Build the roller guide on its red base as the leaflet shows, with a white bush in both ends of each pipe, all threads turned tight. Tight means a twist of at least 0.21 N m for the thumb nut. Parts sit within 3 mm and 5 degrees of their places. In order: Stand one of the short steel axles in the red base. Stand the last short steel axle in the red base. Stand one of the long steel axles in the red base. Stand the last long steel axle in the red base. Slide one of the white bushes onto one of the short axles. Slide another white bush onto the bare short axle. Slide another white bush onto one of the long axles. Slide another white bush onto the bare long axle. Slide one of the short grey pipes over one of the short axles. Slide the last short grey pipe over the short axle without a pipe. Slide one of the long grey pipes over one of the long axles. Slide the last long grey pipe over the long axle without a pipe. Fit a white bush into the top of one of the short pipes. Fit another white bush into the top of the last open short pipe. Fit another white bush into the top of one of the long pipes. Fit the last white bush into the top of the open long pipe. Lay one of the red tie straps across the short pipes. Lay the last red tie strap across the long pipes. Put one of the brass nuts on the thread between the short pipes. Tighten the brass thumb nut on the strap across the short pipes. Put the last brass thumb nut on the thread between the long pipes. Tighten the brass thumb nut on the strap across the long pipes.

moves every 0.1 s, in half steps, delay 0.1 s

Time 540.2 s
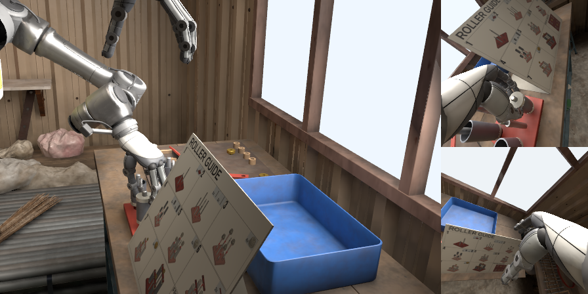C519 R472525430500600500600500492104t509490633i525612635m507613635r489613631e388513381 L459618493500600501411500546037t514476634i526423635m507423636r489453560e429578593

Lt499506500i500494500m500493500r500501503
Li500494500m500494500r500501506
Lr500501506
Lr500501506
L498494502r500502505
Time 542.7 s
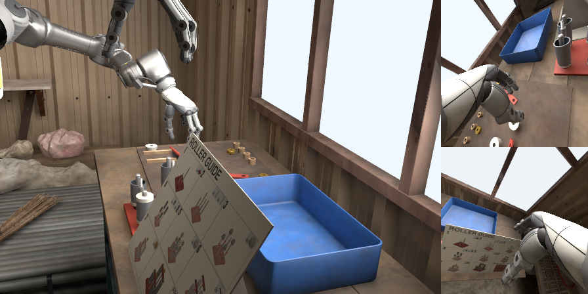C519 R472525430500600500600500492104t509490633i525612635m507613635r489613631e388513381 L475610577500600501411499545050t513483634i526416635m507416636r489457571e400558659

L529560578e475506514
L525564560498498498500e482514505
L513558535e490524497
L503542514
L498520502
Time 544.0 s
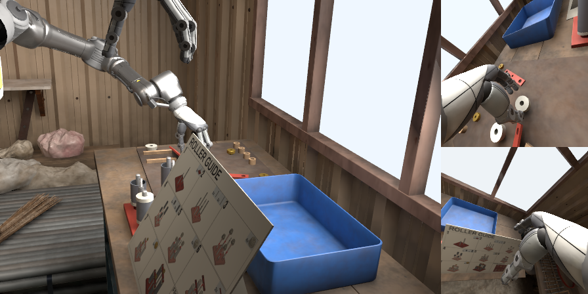C519 R472525430500600500600500492104t509490633i525612635m507613635r489613631e388513381 L481627593500600500410500544050t513483634i526416635m507416636r489457571e393562662

hold
hold
L498512500
L498524500t500498500i500502500m500502500
L498532500t501495500i500505500m500505500
L498530502t501495500m500505500
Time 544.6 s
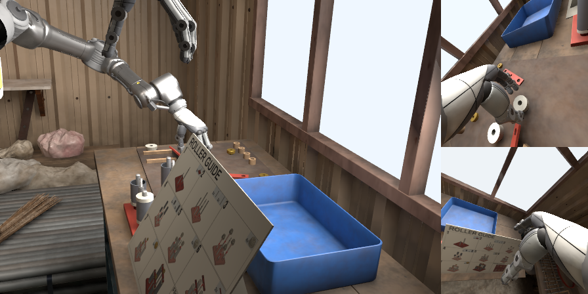C519 R472525430500600500600500492104t509490633i525612635m507613635r489613631e388513381 L481630592500600500410500544050t513482634i526416635m507416636r489457571e393563661

L498520502t501495500i500505500m500505500
L498508500t501495500i500505500m500506500
Li500505500m500506500
Lt500499500i499505500m500506500
Lt500497499i499501499m500501499
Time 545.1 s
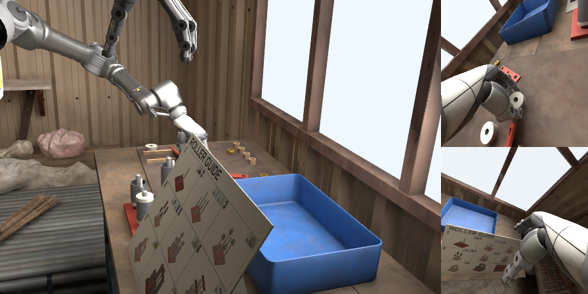C519 R472525430500600500600500492104t509490633i525612635m507613635r489613631e388513381 L481635592500600500410500544036t514476634i526424636m507424636r489457571e392566660

Lt501492498i499502499m500502498r500500499
L498496500t501486497i500503499m500503498r500500497
L496482500t501487497i500505499m500505498
L496464494t501489498i499506499r500500497
L488446475t500490498r500500497
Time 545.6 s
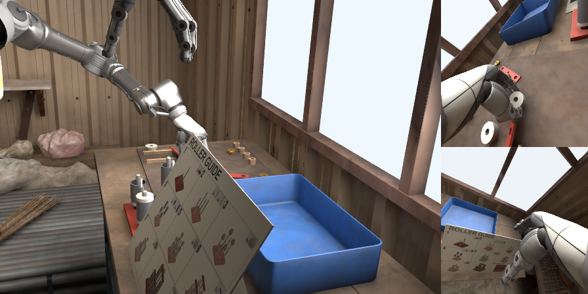C519 R472525430500600500600500492104t509490633i525612635m507613635r489613631e388513381 L481632592500600500410500544034t515474634i526424635m507425635r489457568e392565661

L480436452t500490498r500500497
L472438430t500489498r500500497
L465446417t500489498r500499497
L462452411t500489498r500499497e539508469
L462458409t500489498r500499497
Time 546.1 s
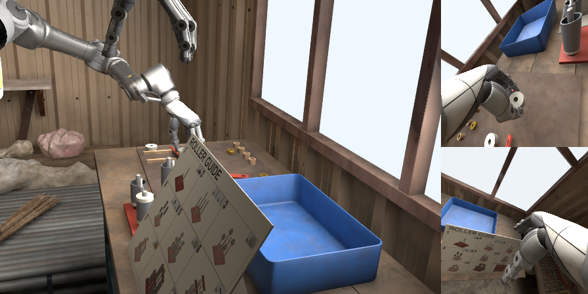C519 R472525430500600500600500492104t509490633i525612635m507613635r489613631e388513381 L476619578500600500410501544034t514475634i525424635m507425635r489456564e396564659

L462462407t500489498r500499498
L460464405t500489498
L460464405t500489498r499498499
L460466405t500489498i500506499
L460466407t500489498e556512427
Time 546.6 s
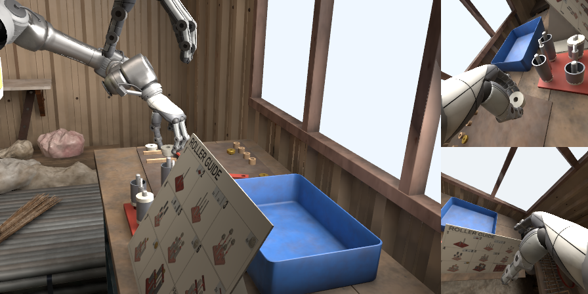C519 R472525430500600500600500492104t509490633i525612635m507613635r489613631e388513381 L465608552500600500410500544034t514475634i525424635m507425635r489454561e409569646

L460468405t500489498e557508419
L460474405t500489498m499505499
L460482405t500489498
L465498419t500489498
L473514438t500489498
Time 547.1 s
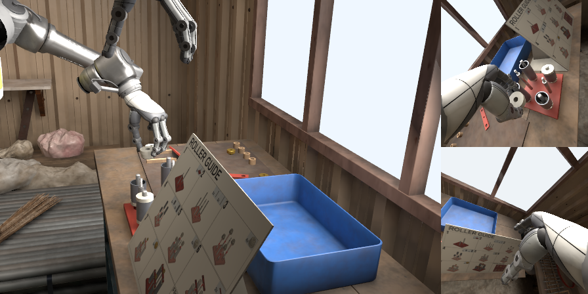C519 R472525430500600500600500492104t509490633i525612635m507613635r489613631e388513381 L455601526500600500410500544034t514475634i526424635m507425635r488453560e422574623

L483524465t500489498
L491528487t500489498
L496520498t500489498
Lt499489498
Lt499489498
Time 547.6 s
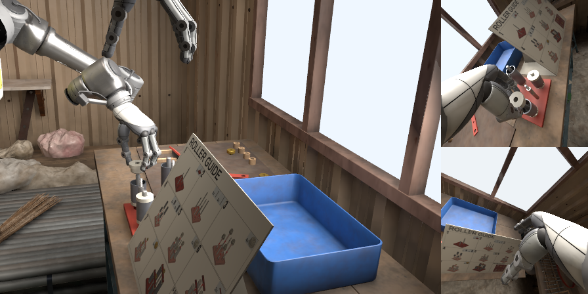C519 R472525430500600500600500492104t509490633i525612635m507613635r489613631e388513381 L451607517500600500410500544034t514475634i526424635m506425635r488453560e423579614

Lt499489498
Lt499489498
Lt499489498
L498498504t499489498
L499498506t499489498
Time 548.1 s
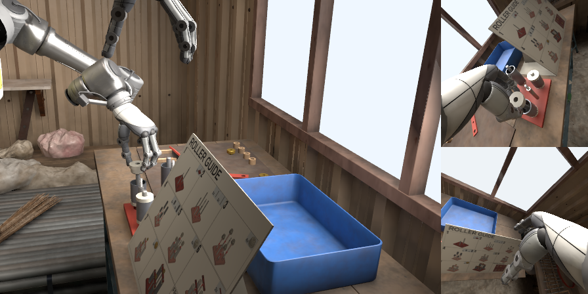C519 R472525430500600500600500492104t509490633i525612635m507613635r489613631e388513381 L451607517500600500410500544034t514475634i526424635m506425635r488453560e423579614

Lt499489498
Lt499489498
Lt499489498
Lt499489498
L498500502t499489498
L498506504498500502500t499489498
L498510504496500504500t499489498
L498510502t499489498
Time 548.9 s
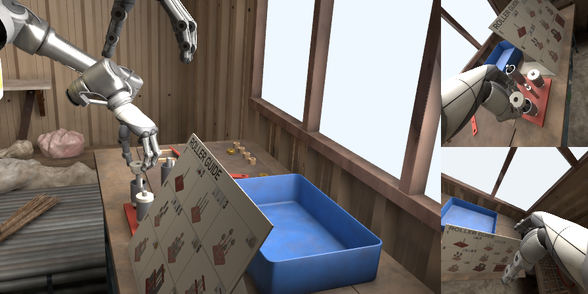C519 R472525430500600500600500492104t509490633i525612635m507613635r489613631e388513381 L452608517499600499410500544034t514475634i526424635m506425635r488453560e422579615

L496508502t499489498
L496508502t499489498e500498502
L498510502t498489498
L498510502t498489498
L498510502t498489497
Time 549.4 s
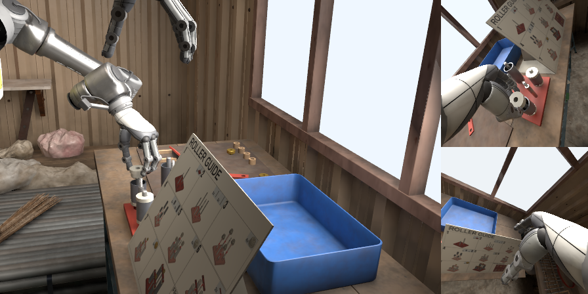C519 R472525430500600500600500492104t509490633i525612635m507613635r489613631e388513381 L451611517498600498410499544034t514475634i526424635m506425635r488453560e421580616

L498510502t498489497
L498510502t498489497m501505499
L498510502t498489498
L498508502t498489498
L498508502t498489498
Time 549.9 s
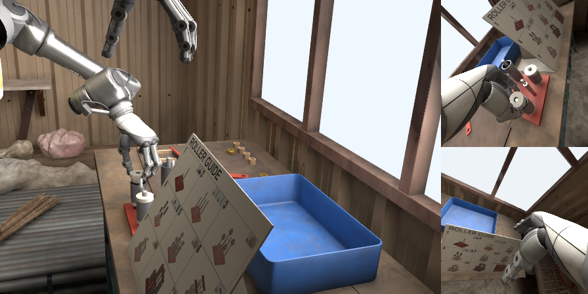C519 R472525430500600500600500492104t509490633i525612635m507613635r489613631e388513381 L452614517498600498410499544034t514475634i526424635m507425636r488453560e420582617

L496508502t498489498
L496510500t498489498
L498510500t498489498
L498510502t498489498
L498506502t499494499i499503499m500503499
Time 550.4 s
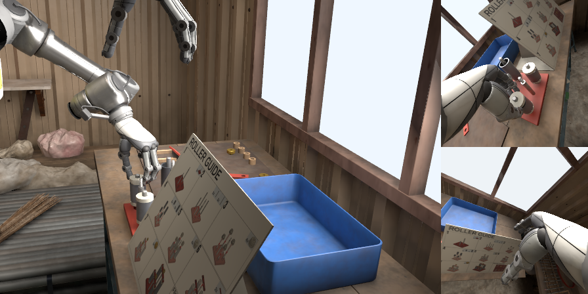C519 R472525430500600500600500492104t509490633i525612635m507613635r489613631e388513381 L451617517498600498410499544034t514475634i526425635m508425636r488453560e419583617

Lt500499500i500501500m500501500
Lt500501500i500499500m500499500
hold
Lt500501500i500499500m500499500
Li500498500m500498500
Lt499504500i500495500m500495500
Lt499506500i500494500m500492500r500502505
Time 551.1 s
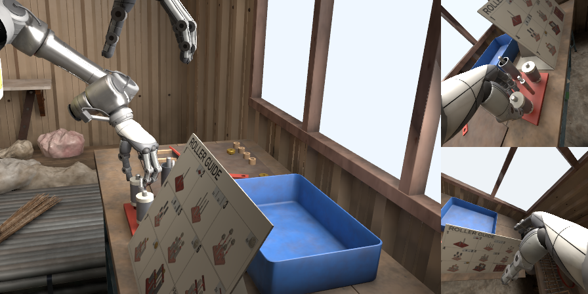C519 R472525430500600500600500492104t509490633i525612635m507613635r489613631e388513381 L451618517498600498410499544038t514477634i526423635m508423636r488453560e419584617

Lm499494500r500501506
Lt500502500i499497500r501501506
Li499499500r501501505
L498492502r500502505
L498478502r500501504
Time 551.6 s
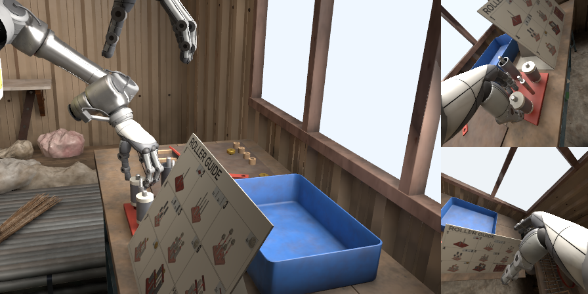C519 R472525430500600500600500492104t509490633i525612635m507613635r489613631e388513381 L451618517498600498410499544050t513482634i526416635m507416636r489455567e419584617

L499460506
L503442516
L509434531e518456525
L517446559e504454552
L525464582e486458575
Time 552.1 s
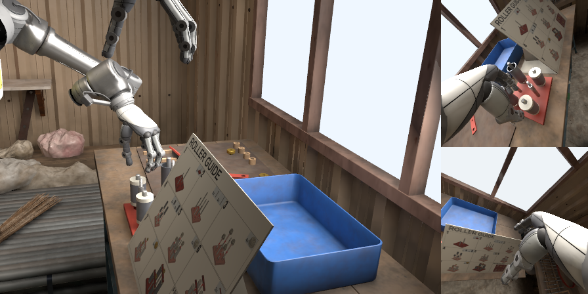C519 R472525430500600500600500492104t509490633i525612635m507613635r489613631e388513381 L453607520498600498410499544050t513482634i525416635m507416636r489456571e422578619

L530484600
L533500604
L533510604502500498500
L533516604
L533518604
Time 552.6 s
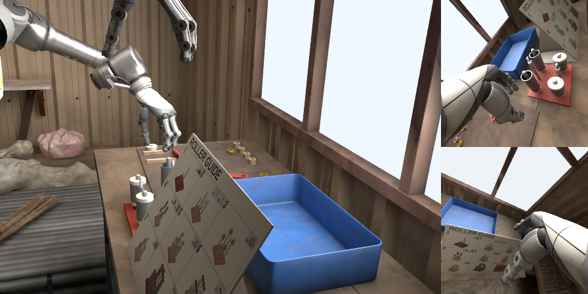C519 R472525430500600500600500492104t509490633i525612635m507613635r489613631e388513381 L461603546499600499410500544050t513482634i525416635m507416636r489456571e413569642

L533518604500502500500
L533518606e451460560
L533520604e454462552
L533518604e458466544
L533518602502500498500e463468535
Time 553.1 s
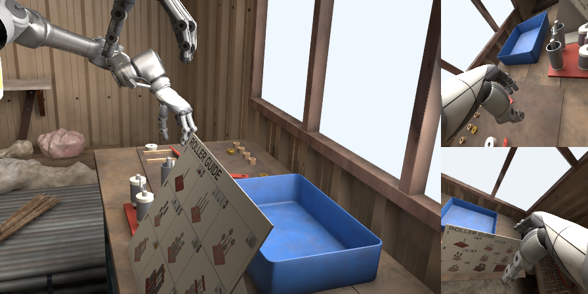C519 R472525430500600500600500492104t509490633i525612635m507613635r489613631e388513381 L471609574499600499411499545050t513482634i525416635m507416636r489456571e398560660

L533520602e466468531
L533522602
L531526602
L530532598
L527542586
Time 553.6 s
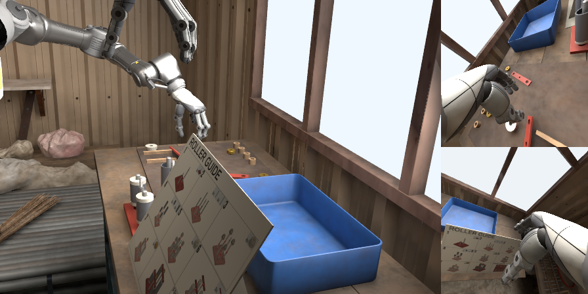C519 R472525430500600500600500492104t509490633i525612635m507613635r489613631e388513381 L480615601499600499411500546050t513482634i525416635m507416636r489456571e389551668

L522548568502500498500
L511544541
L504534518
L499516506
hold
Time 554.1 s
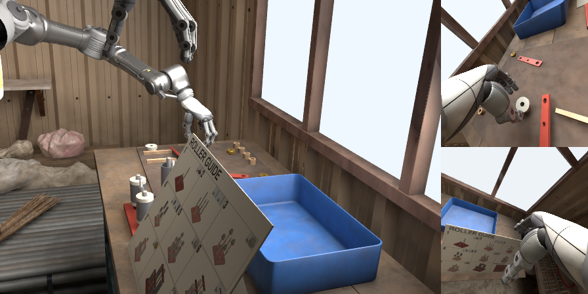C519 R472525431500600500600500492104t509490633i525612635m507613635r489613631e388513381 L485627617500600500411500546050t513482634i525416635m507416636r489456571e387553668

hold
hold
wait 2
L500498496
hold
hold
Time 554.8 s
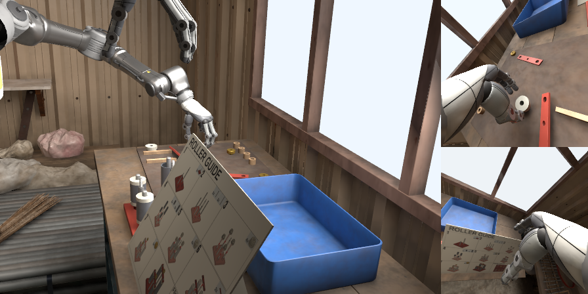C519 R472525431500600500600500492104t509490633i525612635m507613635r489613631e388513381 L485627617500600500411500546050t513482634i525416635m507416636r489456571e387553668

L498512500
L498524500t500498500i500502500m500502500
L498532500t501495500i500505500m500506500
L498530500t501494500i500505500
L496520500t501495500i500505500m500506500
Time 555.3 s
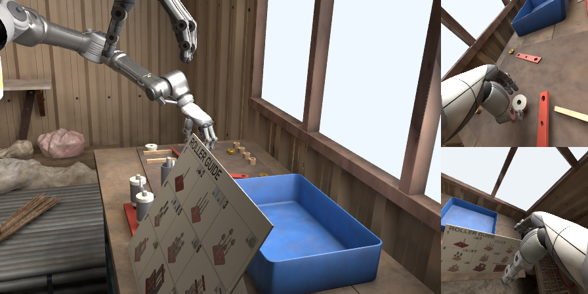C519 R472525431500600500600500492104t509490633i525612635m507613635r489613631e388513381 L485632617500600500411500546046t513480634i525418635m507418636r489456571e388556667

Lt501495500i500505500m500506500
L498500500t501495500i500505500m500506500
Lt500500499i500505500m500500499
Lt500495499i500501500m500502499
Lt501490498i500502499m500504498r500500498
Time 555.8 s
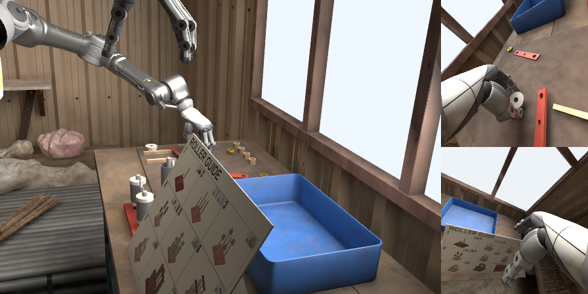C519 R472525430500600500600500492104t509490633i525612635m507613635r489613631e388513381 L485634617500600500411500546036t514477635i526425636m507424636r489456571e387558667

L498496498t501487498i499503499m500506499r500500497
L498482498t501491498m500505499r500500497
L498464494t501491498r500500497
L495446470t501491498i500505499r500500497
L493436444t501491498r500500497
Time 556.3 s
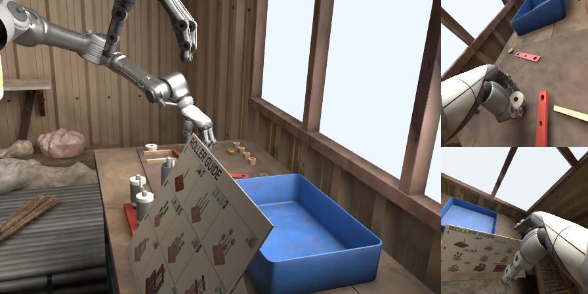C519 R472525431500600500600500492104t509490633i525612635m507613635r489613631e388513381 L485631616500600500411500546035t514475634i525424636m507424636r489456568e387556667

L493436422t501490498m500506498r500500497
L494446408t501489498i499506499r500499497e536502479
L494454400t501488498m500507498r500499497
L491460398t501488498r500499497
L491464396t501488498r500499498
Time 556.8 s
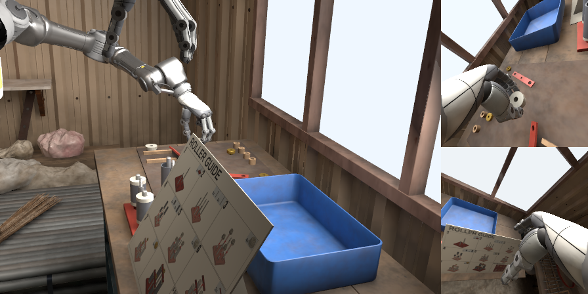C519 R472525430500600500600500492104t509490633i525612635m507613635r489613631e388513381 L484616595500600500411500545034t514475634i526424636m507425636r489455563e394555664

L491464396t501488498r500499498
L491466396t501488498r500499499
L491466396t501488498
L491466396t501488498e561510439
L493464396t501488498
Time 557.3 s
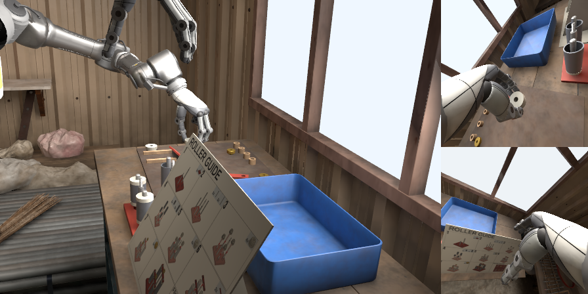C519 R472525430500600500600500492104t509490633i525612635m507613635r489613631e388513381 L482606564500600500411500545034t514475634i526425636m507425636r489454560e411562648

L491466398t501488498
L491466398t501488498
L491466398t501488497
L491466398t501488497
L491466398t501488497e551492409
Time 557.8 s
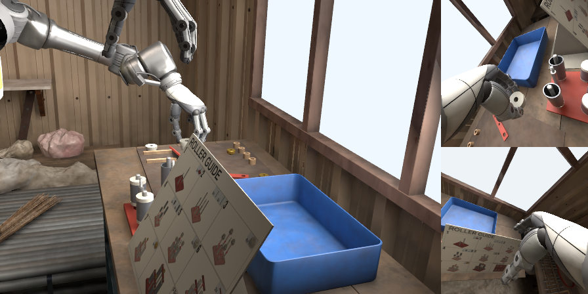C519 R472525430500600500600500492104t509490633i525612635m507613635r489613631e388513381 L481598538500600500411500546034t514475634i526425636m507425636r489454560e424563631

L491468396498498500500t501488498e546488408
L491474396t501488498
L491482398t501488498
L491498412t501488498
L492514430500500498500t501488498
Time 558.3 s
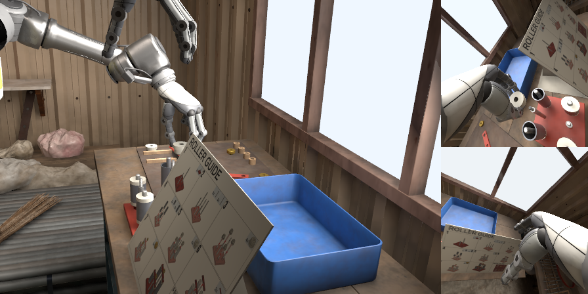C519 R472525430500600500600500492104t509490633i525612635m507613635r489613631e388513381 L479591510499600500411499545034t514475634i526425636m507425636r489454560e435561606

L495524460t501488498
L497528486t501488498
L498520500t501488498
Lt501488498
Lt501488497
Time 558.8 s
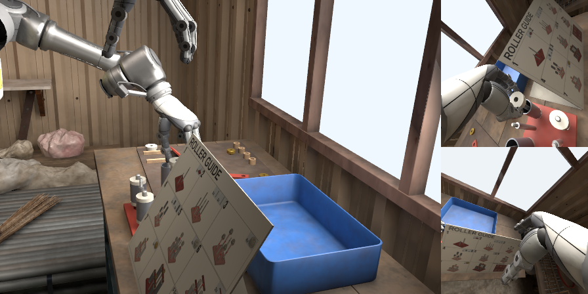C519 R472525430500600500600500492104t509490633i525612635m507613635r489613631e388513381 L478597499500600500410500545034t514475635i526425636m507425636r489454560e436564596

Lt501488497
Lt501488497
Lt501488498
L496498504t501488498
L497498506t501488498
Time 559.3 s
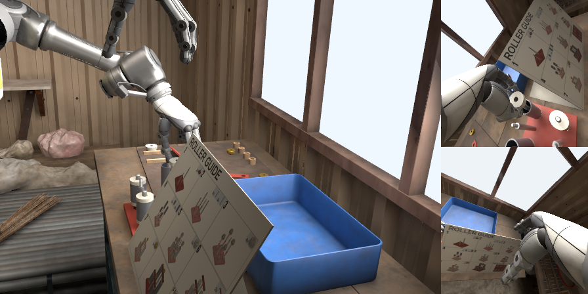C519 R472525430500600500600500492104t509490633i525612635m507613635r489613631e388513381 L479597499500600500411500545034t514475634i526424636m507425636r489454560e435564596

Lt501488498
Lt501488498
Lt501488498
Lt501488498
L498500502t501488498
L498504504t501488498
L496508504t501488497
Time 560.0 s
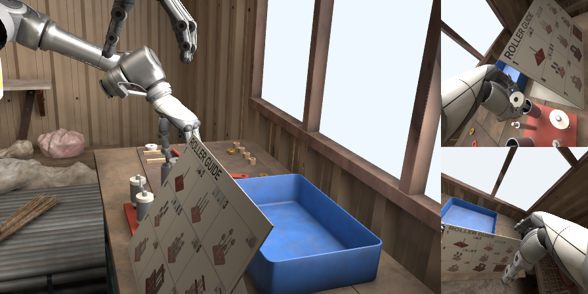C519 R472525430500600500600500492104t509490633i525612635m507613635r489613631e388513381 L478597500500600500411500545034t514475635i526425636m507425636r489454560e435565597

L496510504t501488497
L498510502t501488497
L498510502t501488498
L498508502t501488498
L498508502t501488498e502498498
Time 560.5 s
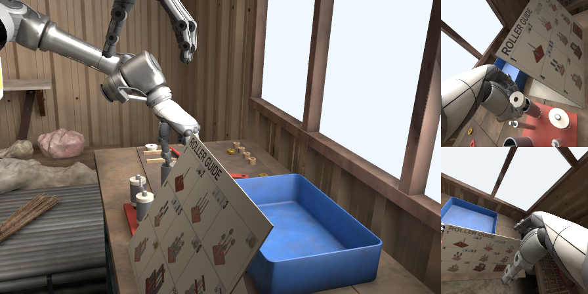C519 R472525430500600500600500492104t509490633i525612635m507613635r489613631e388513381 L478600500500600500411500545034t514475634i526424636m507425636r489454560e434566597

L498508502t501488498
L498508502500500500500t501488498
L498510502t501488498
L498510502t501488498
L496508502t501488498
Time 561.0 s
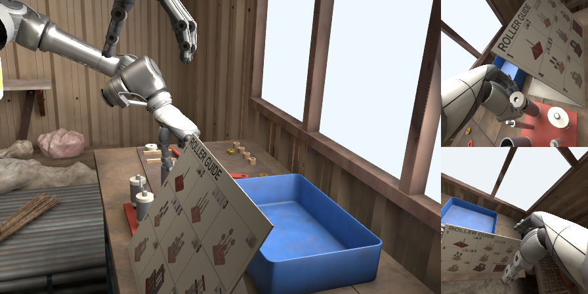C519 R472525430500600500600500492104t509490633i525612635m507613635r489613631e388513381 L478603500500600500411500545034t514475635i526425636m507425636r489454560e434567597

L496508502t501488498
L498510502t501488497
L498510502t501488497
L496510502t501488497
L496510502t501488498
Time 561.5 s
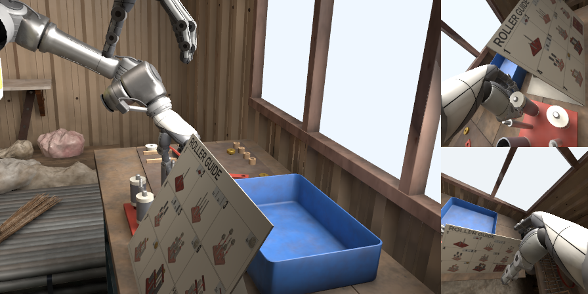C519 R472525430500600500600500492104t509490633i525612635m507613635r489613631e388513381 L478607500500600500411500545034t514475634i526424636m507425636r489454560e433569597

L498506502t500494499i500503499m500504499
Lt500499500i500501500m500501500
L498498502t500501500i500499500m500499500
hold
Li500498500m500499500
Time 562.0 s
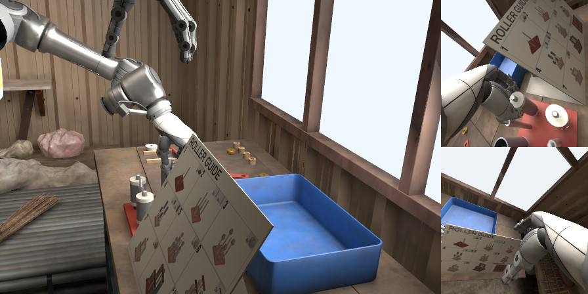C519 R472525430500600500600500492104t509490633i525612635m507613635r489613631e388513381 L478608500500600500411500545036t514476635i526424636m507424636r489454560e433570597

Lt500501500m500499500
Lt499504500i500495500m500495500
Lt499507500i500494500m500492500r500502505
Lt499505500m500494500r500503507
Lr500503507
Lr500501506
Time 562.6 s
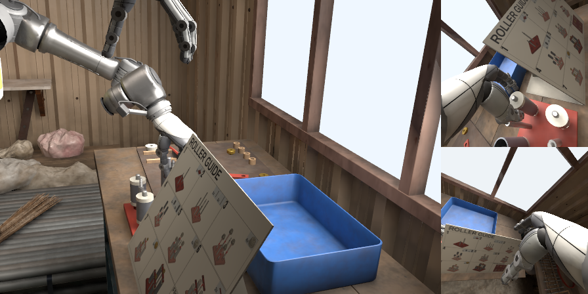C519 R472525430500600500600500492104t509490633i525612635m507613635r489613631e388513381 L478608500500600500411500545050t513483635i526417636m507416636r489457567e433570597

L498484502
L498468502t500499500r500499503
L497456512500498500500
L494450529500496500500
L493458557500490500500
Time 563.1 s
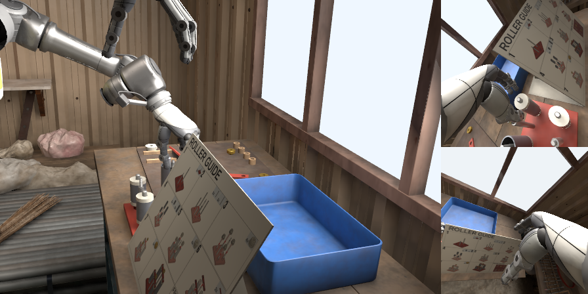C519 R472525430500600500600500492104t509490633i525612635m507613635r489613631e388513381 L478600503500600500410500543050t513482635i526416636m507416636r489456571e434566600

L491476587500484500500e489490565
L489494605500480500500
L485506612500480502500
L481512614502480502500
L481516612502478500500
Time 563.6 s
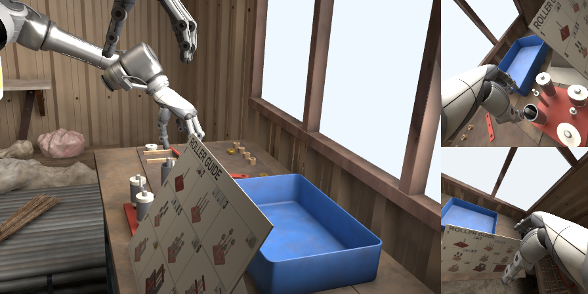C519 R472525430500600500600500492104t509490633i525612635m507613635r489613631e388513381 L476597526500600500404500529050t513482635i526416636m507416636r489456571e429566616

L479520610500478500500e451506582
L477522610500480502500
L475522610502480502500
L473520611502478500500
L471518609500478500500
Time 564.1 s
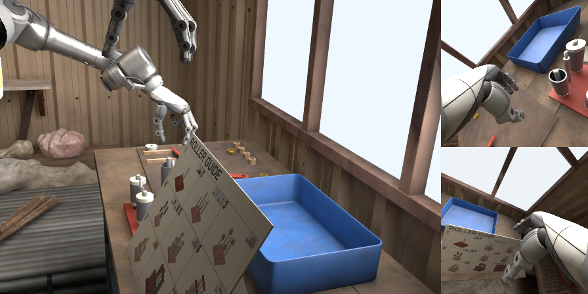C519 R472525430500600500600500492104t509490633i525612635m507613635r489613631e388513381 L470603556500600500400500510050t513482635i526416636m507416636r489456571e415569639

L469520607500480502500e432488572
L469520607502480502500e432482570
L467520607502478500500e427480564
L465520607500478500500
L463518604500480500500
